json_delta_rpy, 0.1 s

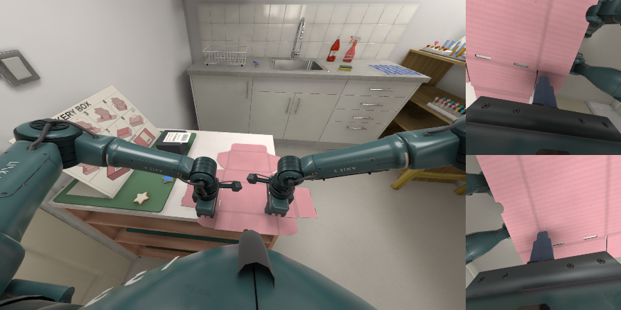R 380 -87 28, 0 11 -99, 100 -1 0, 0. L 355 105 26, 0 0 -100, -100 0 0, 0. Base. Head 6 43. Camera 111 8 531, 72 7 -69, 10 -100 0

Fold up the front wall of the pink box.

{"right": {"position": {"x": 16.7, "y": 14.4, "z": 0.1}, "rotation": {"roll": 3.8, "pitch": -0.3, "yaw": 0.0}}, "left": {"position": {"x": -13.5, "y": -16.0, "z": -0.1}}}
